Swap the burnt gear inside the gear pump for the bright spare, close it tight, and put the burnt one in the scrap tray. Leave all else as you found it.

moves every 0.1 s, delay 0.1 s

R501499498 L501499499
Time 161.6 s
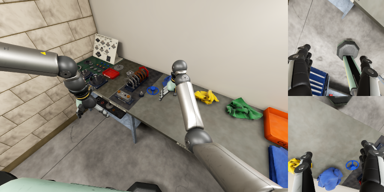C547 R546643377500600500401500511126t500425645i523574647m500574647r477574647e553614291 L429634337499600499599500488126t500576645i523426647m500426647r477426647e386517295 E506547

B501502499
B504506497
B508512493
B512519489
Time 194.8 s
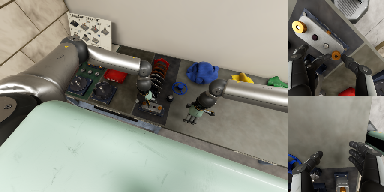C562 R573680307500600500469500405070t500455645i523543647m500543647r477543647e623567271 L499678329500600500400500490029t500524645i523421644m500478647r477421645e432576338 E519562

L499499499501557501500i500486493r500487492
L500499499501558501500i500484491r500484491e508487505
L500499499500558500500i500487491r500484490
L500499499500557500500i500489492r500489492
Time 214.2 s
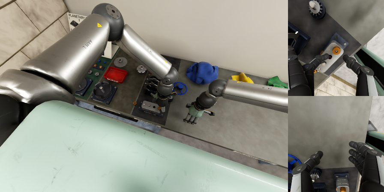C562 R573680307500600500469500405070t500455645i523543647m500543647r477543647e623567271 L525674320500600500523500403036t500528645i523397629m500474647r477401633e472553339 E519562

Lr500496496
L498500500
hold
Lr500496496
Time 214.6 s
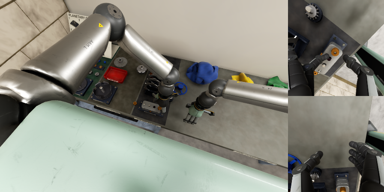C562 R573680307500600500469500405070t500455645i523543647m500543647r477543647e623567271 L525674320500600500522499402036t500528645i523397629m500474647r477402633e472553339 E519562

hold
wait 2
Lr500496496
hold
L498499500
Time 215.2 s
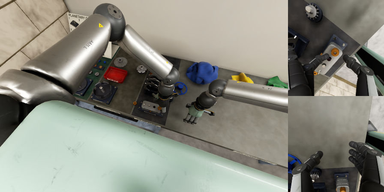C562 R573680307500600500469500405070t500455645i523543647m500543647r477543647e623567271 L525674320500600500522499403036t500528645i523397629m500474647r477402633e472553339 E519562

hold
Lr500496496
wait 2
L499500499500504500500t500498499m500504499r500495496
L499502500501508500500t500494499i500502502m500509498r500497497
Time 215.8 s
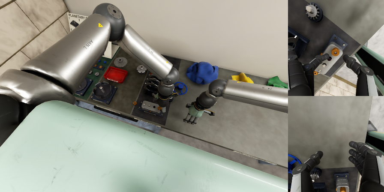C562 R573680307500600500469500405070t500455645i523543647m500543647r477543647e623567271 L525674320500600500522499402036t500528645i523397629m500474647r477402634e472553339 E519562

L499503500501512500500t500498500i500501500m500503500r500495496
L499504500500514500500t500500501m500498500
L499508500500510500500i500499499m500496501
L499512500t500501500i500496496
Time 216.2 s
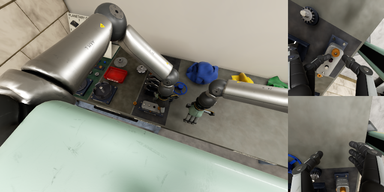C562 R573680307500600500469500405070t500455645i523543647m500543647r477543647e623567271 L525676320500600500504500400031t500525645i523401632m500477646r477400631e473553338 E519562

L499511499500501500500i500496496
L499508499i500496496r500498498
hold
hold
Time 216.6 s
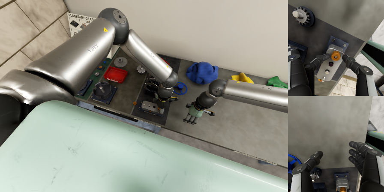C562 R573680307500600500469500405070t500455645i523543647m500543647r477543647e623567271 L525680320500600500502500400032t500526645i523401632m500476647r477399630e474556338 E519562

hold
Lt500497500i500497497m500504500r500498498
Lt500495500m500505500
Lm500505500
Lt500495500m500505500r500498498
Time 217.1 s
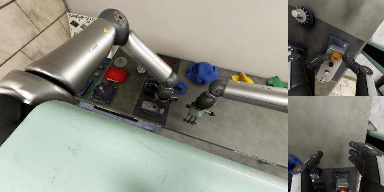C562 R573680307500600500469500405070t500455645i523543647m500543647r477543647e623567271 L525680320500600500502500400026t500523645i523401632m500479647r477399631e474556338 E519562

Lt500495500m500501500
L499500499t500498499i500497497m500505498
Lt500496498i500499499m500510496r500501500
Lt500494498i500503502m500512496r500504504
L499499499500494500500t500494498i500505504r500506505
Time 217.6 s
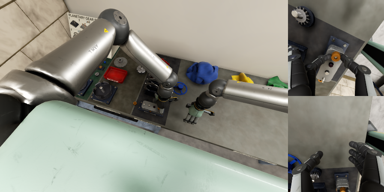C562 R573680307500600500469500405070t500455645i523543647m500543647r477543647e623567271 L525680320500600500502500400022t500520644i523403634m500481646r477402633e474556338 E519562

L499499499500482500500t500493498i500505504r500506504
L499499499500469500500i500503502r500505504
L499499499500457500500i500502501r500505503
L499499499500450499500t500494498i500502501r500506504
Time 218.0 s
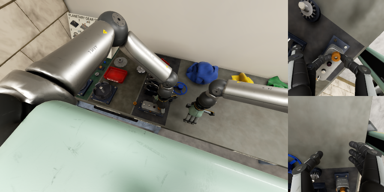C562 R573680307500600500469500405070t500455645i523543647m500543647r477543647e623567271 L525680320500600500527500404021t500520644i523409639m500482646r477408638e473558338 E519562

L499499500500448499500i500503502r500504503
L499499500500449500500i500505503r500505503
L499499500500448500500m500511496r500502501
L499499499500449500500r500499499
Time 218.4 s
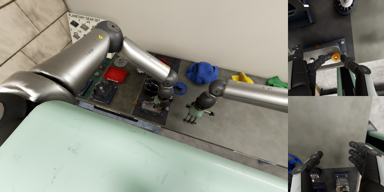C562 R573680307500600500469500405070t500455645i523543647m500543647r477543647e623567271 L525680320500600500590500457021t500520644i523414641m500482646r477414642e466568339 E519562

L499499499500448500500i500502501r500501500
L499499499500448499500
L499499500500449499500i500502501r500504502e493512499
L499499500500449500500i500502501r500504502
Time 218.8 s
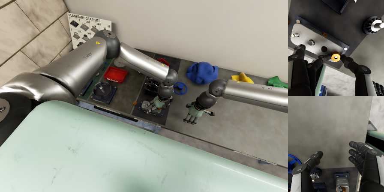C562 R573680307500600500469500405070t500455645i523543647m500543647r477543647e623567271 L525680320500600500597500523021t500520644i523416643m500482646r477415642e463573338 E519562

L499499500500448500500
L499499500500447499500
L499499500500448499500i500502501r500503501e496508498
L499499500500448500500e501501499
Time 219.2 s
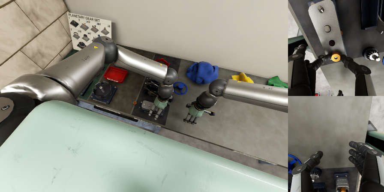C562 R573680307500600500469500405070t500455645i523543647m500543647r477543647e623567271 L525680320500600500546500589021t500520644i523417643m500482646r477419644e460579337 E519562

L500499500500448500500e502499500
L500499500500448500500e501500500
L499499500500449499500e499501500
L499499500500448499500e500497501
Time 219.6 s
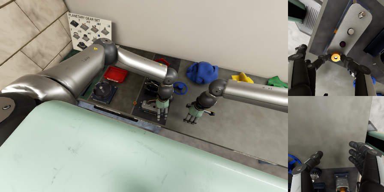C562 R573680307500600500469500405070t500455645i523543647m500543647r477543647e623567271 L525680320500600500480500598021t500520644i523419644m500481646r477422645e460579337 E519562

L499499500500448499500
L499499500499448500500e502498500
L499499500499448500500e502498500
L499499500500448500500e502496501
